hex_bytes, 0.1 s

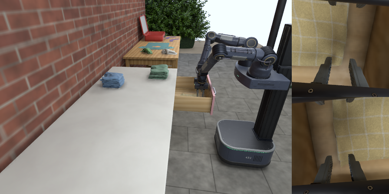R 489 784 1641, 0 100 -1, -99 0 16, 30. L 470 784 1533, 0 100 1, 99 0 -17, 33. Base. Camera 1457, -1 46 89, 100 3 0

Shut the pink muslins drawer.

8017FF7DC800800800B908027FE7DD800800800B28800800800
